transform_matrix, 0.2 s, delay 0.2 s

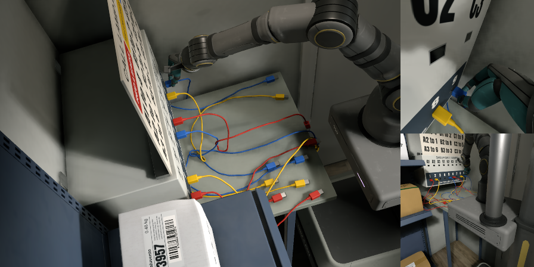R 564 -293 995, 42 9 -90, 8 -100 -6, 3, tips 11 28 104, 13 50 105, 5 38 53. Base. Camera 509 484 1883, 2 -55 -84, -96 23 -17
matrix: 0.903 0.081 0.422 0.564 0.049 -0.995 0.086 -0.293 0.427 -0.057 -0.902 0.995; gripper: 0.003; thumb: 0.011 0.028 0.104; index: 0.013 0.050 0.105; middle: 0.005 0.038 0.053
base: 0.000 0.000 0.000

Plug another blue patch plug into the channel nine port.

matrix: 0.899 0.094 0.428 0.577 0.060 -0.994 0.093 -0.289 0.434 -0.058 -0.899 0.994; gripper: 0.000; thumb: 0.017 0.060 0.087; index: 0.020 0.017 0.085
base: 0.000 0.000 0.001
